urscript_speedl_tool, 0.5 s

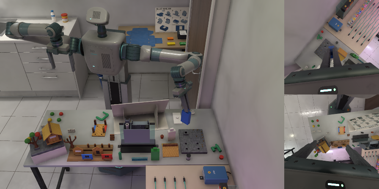R -517 907 1391, 0 100 0, 97 0 -26, 128. L 260 1117 1214, 27 93 -25, -68 0 -73, 11. Base. Camera 1491, -1 63 77, 100 2 0

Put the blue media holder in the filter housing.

speedl(in_tool([0.000, 0.000, 0.000, 0.00, 0.00, 0.00]), a=5) # right
rq_move(0) # right
speedl(in_tool([-0.091, 0.182, -0.090, -0.23, 0.01, 0.62]), a=5) # left
rq_move(254) # left
set_base([0.000, 0.000, 0.000])
